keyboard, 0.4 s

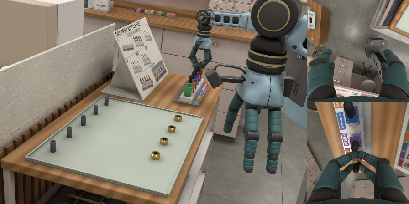R 262 491 1715, 1 100 0, -92 0 38, 0, tips 19 -7 131, 19 8 131, -19 10 130, -19 -17 132. L 192 296 583, 0 100 0, -6 0 100, 112, tips 19 66 131, 19 -66 131, -19 -66 131, -19 66 131. Base. Camera 1459, 4 38 93, 99 -10 0

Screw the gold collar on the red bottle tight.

R> z9 thumb 0 -12 0 index 0 8 0 middle 0 11 2 ring 0 -7 1
